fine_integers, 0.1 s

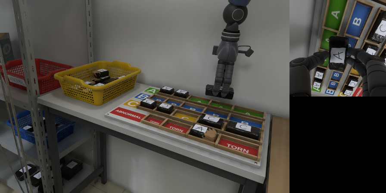R 705 -543 107, 2 2 -100, -94 -35 -2, 48, tips 0 -36 176, 15 34 178, -15 34 178. Base. Camera -123 -772 398, 76 52 -39, 59 -81 5
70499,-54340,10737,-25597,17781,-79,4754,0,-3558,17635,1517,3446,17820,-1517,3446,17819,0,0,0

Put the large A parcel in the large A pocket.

72685,-59660,10314,-24546,19173,-269,3303,0,-2810,17454,1517,2830,17670,-1517,2813,17682,-1,0,2
